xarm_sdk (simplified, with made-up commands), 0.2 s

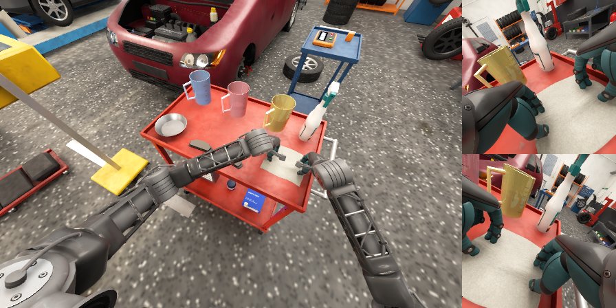R 625 -98 866, 3 14 -99, 100 -5 2, 28, tips 16 24 125, 24 66 125, 7 68 125, -10 41 66. L 630 34 866, 1 -16 -99, -100 5 -2, 25, tips 17 -26 125, 24 -65 126, 6 -67 125, -10 -41 66. Camera 223 32 1445, 48 24 -84, 45 -89 0
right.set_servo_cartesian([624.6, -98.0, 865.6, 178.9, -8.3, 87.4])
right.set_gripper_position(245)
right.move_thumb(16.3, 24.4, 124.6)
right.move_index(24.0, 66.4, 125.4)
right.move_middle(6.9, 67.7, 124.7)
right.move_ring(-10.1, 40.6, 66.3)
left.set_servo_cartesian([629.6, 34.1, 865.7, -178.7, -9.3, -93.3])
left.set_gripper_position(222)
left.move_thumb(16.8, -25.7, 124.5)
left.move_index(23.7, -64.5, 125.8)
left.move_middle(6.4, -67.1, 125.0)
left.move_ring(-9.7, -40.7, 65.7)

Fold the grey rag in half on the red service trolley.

right.set_servo_cartesian([619.8, -100.6, 854.4, 179.5, -8.0, 87.2])
right.set_gripper_position(173)
right.move_thumb(15.3, 29.4, 124.6)
right.move_index(24.0, 61.4, 125.5)
right.move_middle(5.9, 63.7, 125.7)
right.move_ring(-10.0, 40.5, 66.7)
left.set_servo_cartesian([625.5, 37.7, 853.7, -178.9, -8.9, -92.7])
left.set_gripper_position(57)
left.move_thumb(14.8, -29.7, 124.5)
left.move_index(23.7, -58.5, 125.8)
left.move_middle(6.8, -64.0, 125.1)
left.move_ring(-9.7, -40.7, 65.8)
